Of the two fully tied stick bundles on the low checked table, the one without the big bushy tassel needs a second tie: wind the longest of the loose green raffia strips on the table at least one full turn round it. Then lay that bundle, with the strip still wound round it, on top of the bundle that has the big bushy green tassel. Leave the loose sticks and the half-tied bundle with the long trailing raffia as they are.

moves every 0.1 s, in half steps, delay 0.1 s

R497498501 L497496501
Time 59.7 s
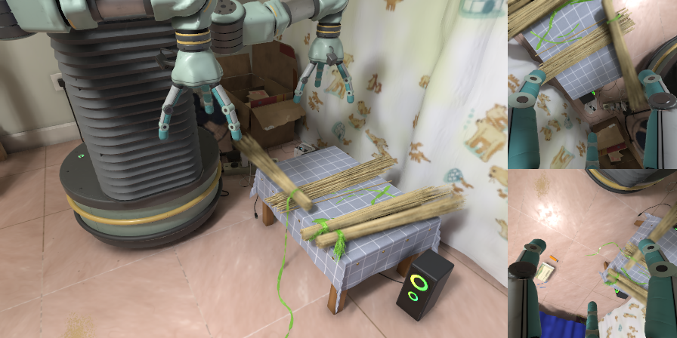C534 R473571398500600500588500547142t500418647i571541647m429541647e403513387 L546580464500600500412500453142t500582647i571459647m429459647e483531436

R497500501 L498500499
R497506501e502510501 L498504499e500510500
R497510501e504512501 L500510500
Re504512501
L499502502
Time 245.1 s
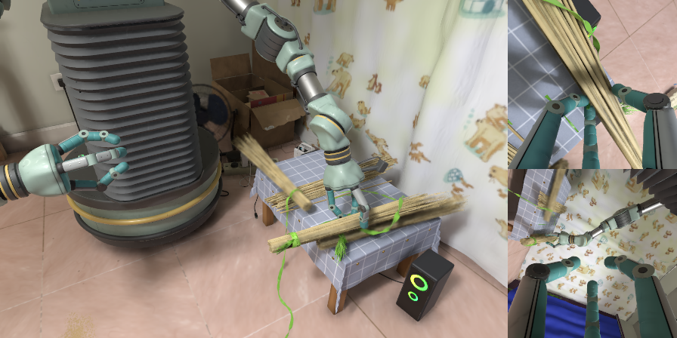C534 R435576377586500551500400499042t500471647i525515647m475514647e343565403 L558635396528591469530461413028t500541647i508490647m492490647e513544467

L499498502
hold
L497498501
L497498501
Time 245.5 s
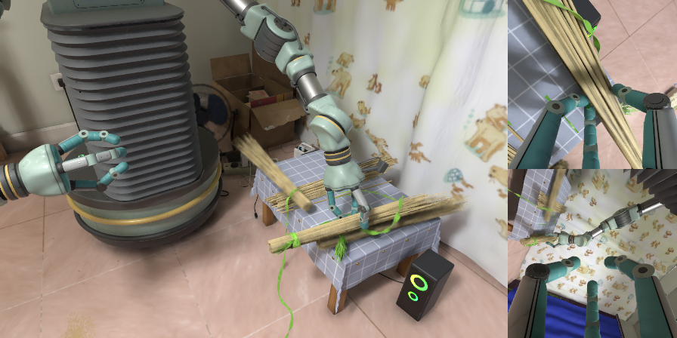C534 R435576377586500551500400499042t500471647i525515647m475514647e343565403 L558635395528591469530461413028t500541647i508490647m492490647e513545467

L497498501
L497498503
L497500503
hold
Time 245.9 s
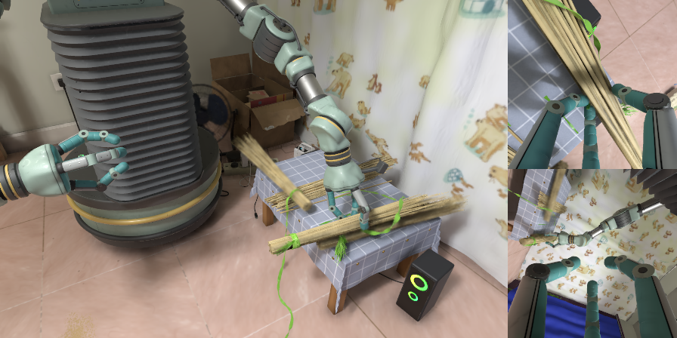C534 R435576377586500551500400499042t500471647i525515647m475514647e343565403 L559635395528591469530461413028t500541647i508490647m492490647e512545466

hold
L497494503
hold
hold
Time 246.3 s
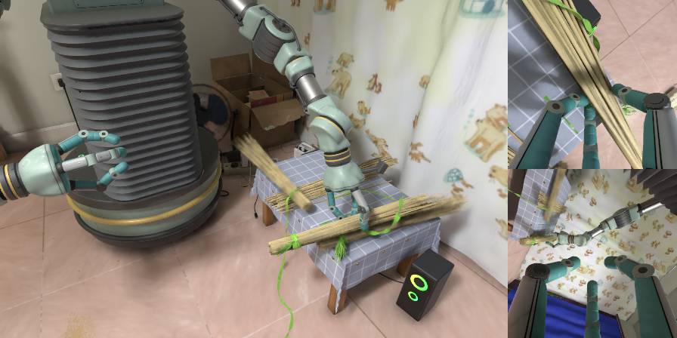C534 R435576377586500551500400499042t500471647i525515647m475514647e343565403 L558635395528591469530461413028t500541647i508490647m492490647e512545466

hold
hold
hold
L499496502
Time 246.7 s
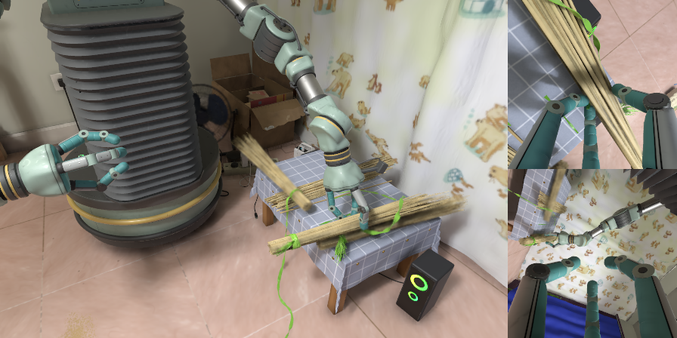C534 R435576377586500551500400499042t500471647i525515647m475514647e343565403 L558635395528591469530461413028t500541647i508490647m492490647e512545466

hold
hold
hold
hold
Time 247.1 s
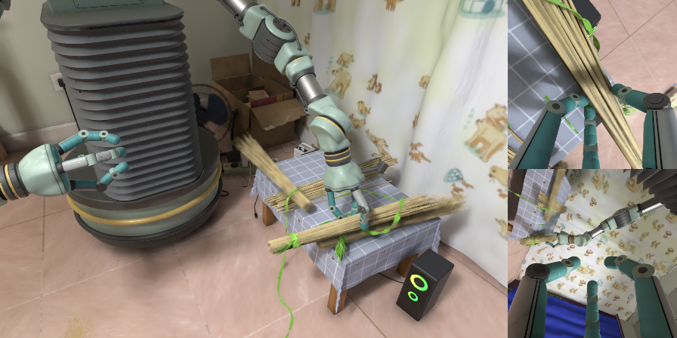C534 R435576377586500551500400499042t500471647i525515647m475514647e343565403 L559635395528591469530461413028t500541647i508490647m492490647e512545466

hold
hold
hold
hold
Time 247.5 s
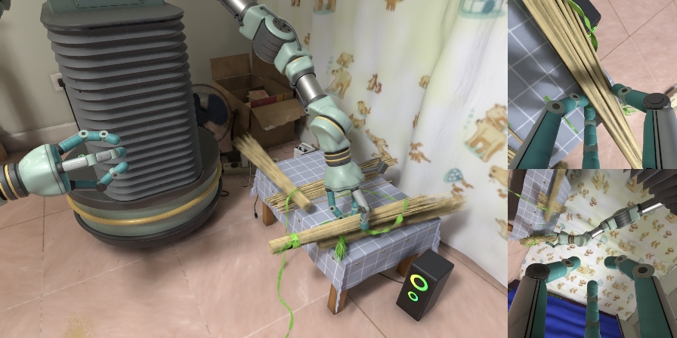C534 R435576377586500551500400499042t500471647i525515647m475514647e343565403 L559635395528591469530461413028t500541647i508490647m492490647e512545466

hold
L500494506495500496500
L500492513488502492500
L499492521475504487500
L499490527465508486500
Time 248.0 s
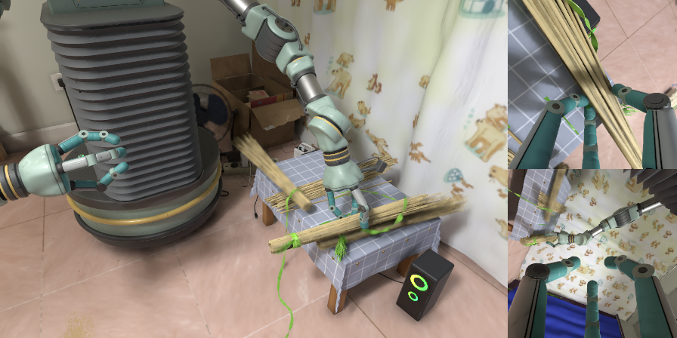C534 R435576377586500551500400499042t500471647i525515647m475514647e343565403 L559635396530589466529458414028t500541647i508490647m492490647e514545468

L498492531458514486500
L502494532458516486500
L504496533458520486500
L507494530458520486500
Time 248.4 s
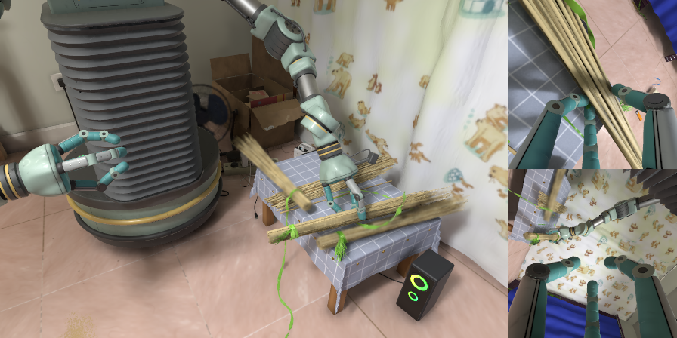C534 R435576377586500551500400499042t500471647i525515647m475514647e343565403 L559634400534578447519439423028t500541647i508490647m492490647e520548485

L514480522462522481500
L520464509465524478500
L527444496473524474500
L528430486477522475500
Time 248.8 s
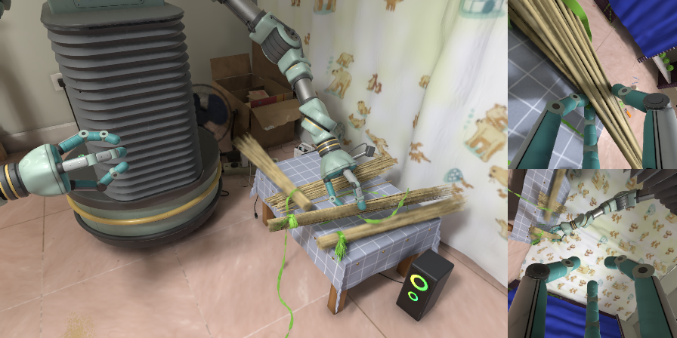C534 R435576377586500551500400499042t500471647i525515647m475514647e343565403 L562631402533561428504423436028t500541647i508490647m492490647e519555497

L524416479483514482500e512490515
L518406472e519480513
L513400468492502497500e521476511
L508400465e520476503
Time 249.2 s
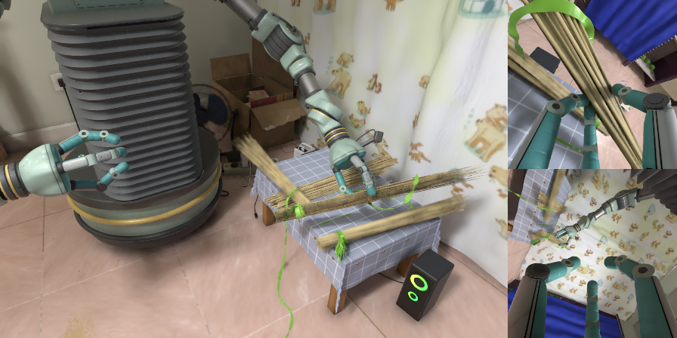C534 R435576377586500551500400499042t500471647i525515647m475514647e343565403 L566619399532552421491418443028t500541647i508490647m492490647e520554501

L505408453499496502500e514478484
L503420442504490506500e508480458
L501438435510486508500e499484439
L498452436511484510500e496484429
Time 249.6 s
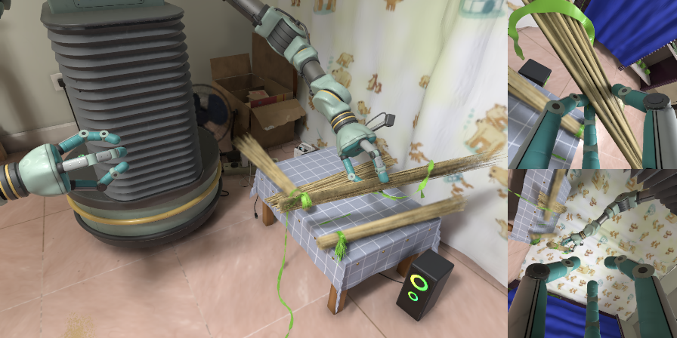C534 R435576377586500551500400499042t500471647i525515647m475514647e343565403 L567605391534552422494418443028t500541647i508490647m492490647e523550500

L499466447510486508500
L498474461508488507500
L499484478
hold
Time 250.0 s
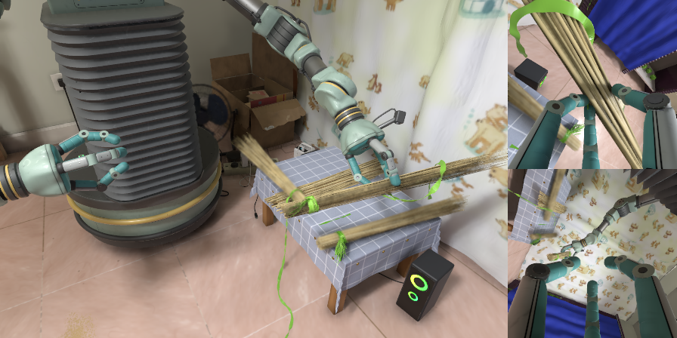C534 R435576377586500551500400499042t500471647i525515647m475514647e343565403 L567601383537558428503421438028t500541647i508490647m492490647e522548491

hold
hold
hold
hold
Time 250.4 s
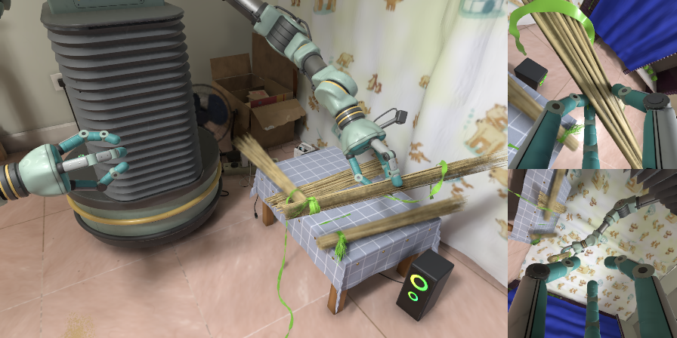C534 R435576377586500551500400499042t500471647i525515647m475514647e343565403 L567600382537559428504422438028t500541647i508490647m492490647e522547489

L498496499
L500496500
hold
L499496502
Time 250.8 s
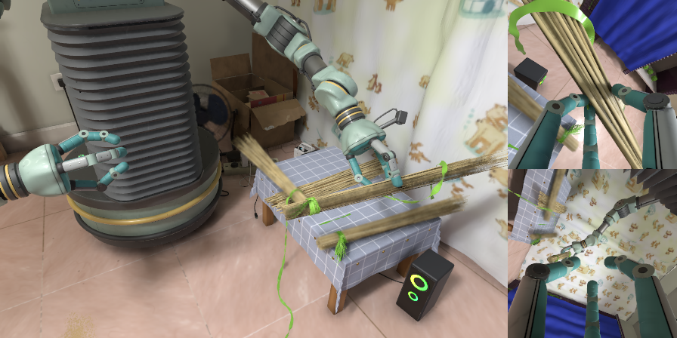C534 R435576377586500551500400499042t500471647i525515647m475514647e343565403 L567600382537559428504422438028t500541647i508490647m492490647e522547489

hold
hold
hold
hold
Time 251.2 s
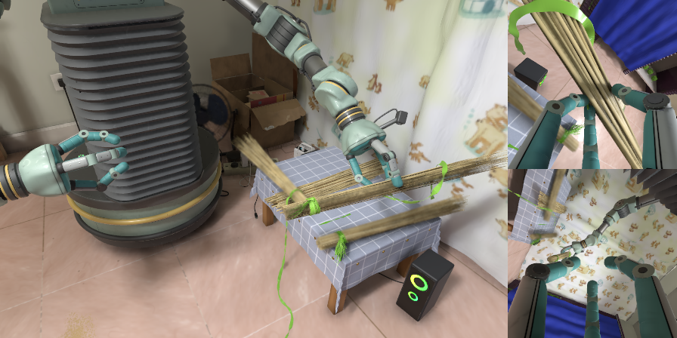C534 R435576377586500551500400499042t500471647i525515647m475514647e343565403 L567600382537559428504422438028t500541647i508490647m492490647e522547489

hold
hold
L500496500496502494500
L500496500489506490500
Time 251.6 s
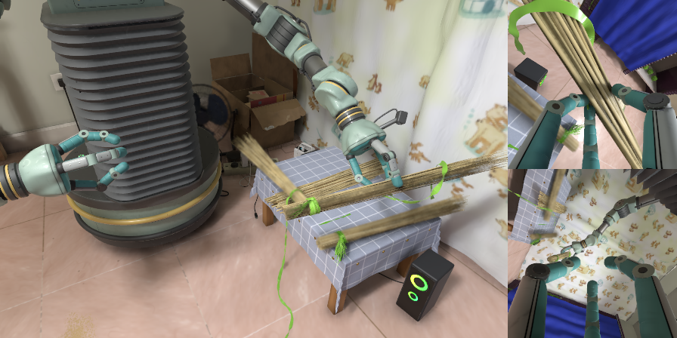C534 R435576377586500551500400499042t500471647i525515647m475514647e343565403 L567600382537559428504422438028t500541647i508490647m492490647e522547489

L500498500479512482500
L502498501472516478500
L502498501468518475500
L503496499468518475500
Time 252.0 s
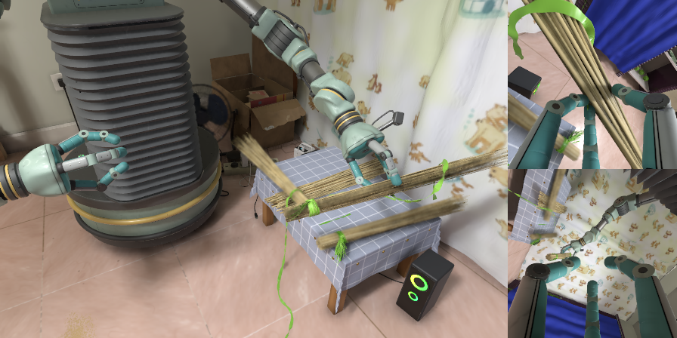C534 R435576377586500551500400499042t500471647i525515647m475514647e343565403 L568600382537548420493416446028t500541647i508490647m492490647e520550491

L502496501472516478500
L502496501479512482500
L501496503487508489500
hold
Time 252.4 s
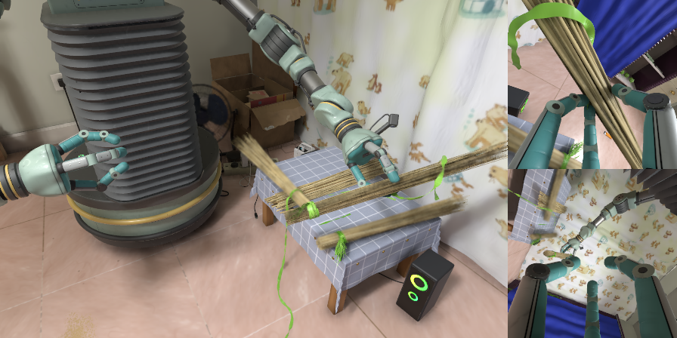C534 R435576377586500551500400499042t500471647i525515647m475514647e343565403 L568600381535531412479411460028t500541647i508490647m492490647e518554491

hold
L497494501498500499500
hold
hold
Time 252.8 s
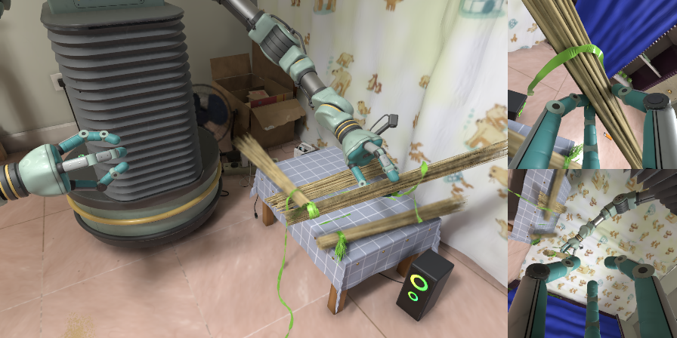C534 R435576377586500551500400499042t500471647i525515647m475514647e343565403 L569600381534529411477410462028t500541647i508490647m492490647e518554491

hold
hold
hold
hold
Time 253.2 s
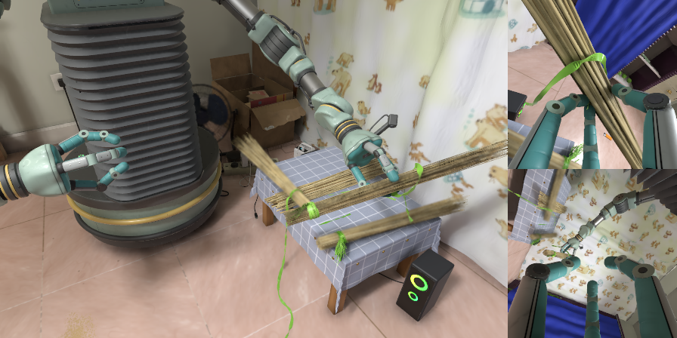C534 R435576377586500551500400499042t500471647i525515647m475514647e343565403 L569600381534529411477410462028t500541647i508490647m492490647e518554491

hold
hold
hold
hold
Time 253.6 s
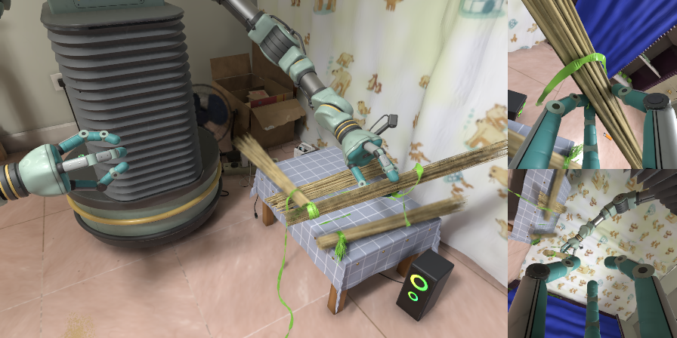C534 R435576377586500551500400499042t500471647i525515647m475514647e343565403 L568600381534529411477410462028t500541647i508490647m492490647e518554491

hold
hold
hold
hold
